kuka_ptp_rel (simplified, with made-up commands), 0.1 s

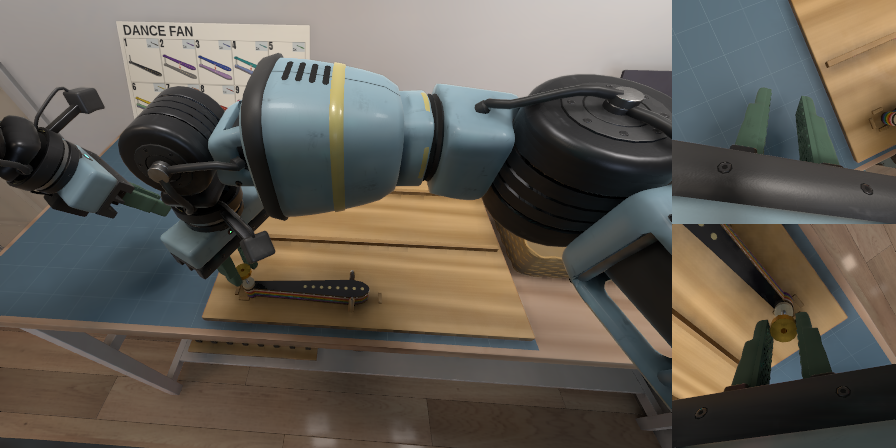R joints 128 -11 -92 80 -83 87 -152, 421 151 85, 0 1 -100, -89 46 0, 22. L joints 114 75 -74 122 -94 68 12, 507 301 123, 41 -30 -86, -58 -81 0, 24. Torso joints 336. Base. Camera 215 4 433, 65 4 -76, 6 -100 0

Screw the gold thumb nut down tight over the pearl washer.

R: PTP_REL {A1 -0.47, A2 0.01, A3 -0.18, A4 0.09, A5 -0.41, A6 -0.17, A7 -3.49}
R: GRIP(17.0)
